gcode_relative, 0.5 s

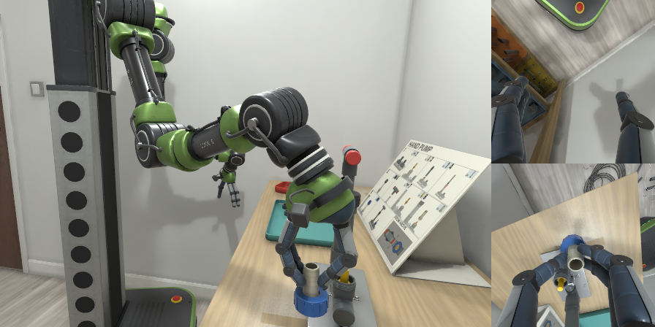R 452 -686 873, 0 0 -100, -85 53 0, 12, tips 0 -14 144, 12 15 146, -12 15 146. L 379 251 688, 0 0 -100, -50 87 0, 126, tips 0 75 145, 12 -74 147, -12 -74 147. Camera 306 -1046 1103, 12 98 -18, 99 -11 3

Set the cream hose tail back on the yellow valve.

T1 G91 G1 X60.2 Y40.9 Z17.0 A0.0 B0.0 C0.0 S0.0
T1 M100 (thumb) 0.0 1.0 -0.5
T1 M100 (index) 0.0 -2.5 -1.0
T1 M100 (middle) 0.0 -1.9 -0.7
